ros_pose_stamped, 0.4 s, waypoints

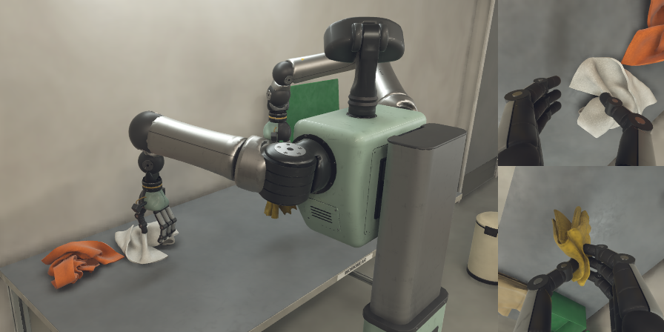R 494 -214 268, -1 0 -100, 78 63 0, 8, tips 0 -11 143, 23 11 145, 0 15 147, -23 9 145. L 638 186 98, 1 0 -100, 96 29 1, 60, tips 0 39 145, 23 -39 147, 0 -39 147, -23 -39 147. Base. Camera -531 963 814, 66 -67 -34, -71 -70 2
right_pose: {position: {x: 0.4940, y: -0.2138, z: 0.2678}, orientation: {x: -0.430, y: -0.903, z: 0.000, w: 0.005}}
right_gripper: {position: 0.0078}
right_thumb: {thumb_x: 0.0000, thumb_y: -0.0108, thumb_z: 0.1431}
right_index: {index_x: 0.0230, index_y: 0.0106, index_z: 0.1451}
right_middle: {middle_x: 0.0000, middle_y: 0.0148, middle_z: 0.1467}
right_ring: {ring_x: -0.0230, ring_y: 0.0093, ring_z: 0.1450}
left_pose: {position: {x: 0.6380, y: 0.1859, z: 0.0980}, orientation: {x: 0.597, y: 0.802, z: 0.004, w: 0.003}}
left_gripper: {position: 0.0603}
left_thumb: {thumb_x: 0.0000, thumb_y: 0.0390, thumb_z: 0.1452}
left_index: {index_x: 0.0230, index_y: -0.0392, index_z: 0.1468}
left_middle: {middle_x: 0.0000, middle_y: -0.0391, middle_z: 0.1469}
left_ring: {ring_x: -0.0230, ring_y: -0.0392, ring_z: 0.1468}
base: {forward: 0.0000, left: 0.0000, turn_left: 0.000}

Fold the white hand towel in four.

right_pose: {position: {x: 0.4942, y: -0.2142, z: 0.2677}, orientation: {x: -0.431, y: -0.902, z: 0.002, w: 0.005}}
right_gripper: {position: 0.0000}
right_thumb: {thumb_x: 0.0000, thumb_y: -0.0009, thumb_z: 0.1388}
right_index: {index_x: 0.0230, index_y: 0.0069, index_z: 0.1435}
right_middle: {middle_x: 0.0000, middle_y: 0.0063, middle_z: 0.1441}
right_ring: {ring_x: -0.0230, ring_y: 0.0055, ring_z: 0.1442}
left_pose: {position: {x: 0.6404, y: 0.1813, z: 0.0653}, orientation: {x: 0.636, y: 0.772, z: 0.007, w: 0.008}}
left_thumb: {thumb_x: 0.0000, thumb_y: 0.0408, thumb_z: 0.1451}
left_index: {index_x: 0.0230, index_y: -0.0388, index_z: 0.1468}
left_middle: {middle_x: 0.0000, middle_y: -0.0386, middle_z: 0.1468}
left_ring: {ring_x: -0.0230, ring_y: -0.0388, ring_z: 0.1468}
base: {forward: 0.0000, left: 0.0001, turn_left: 0.000}
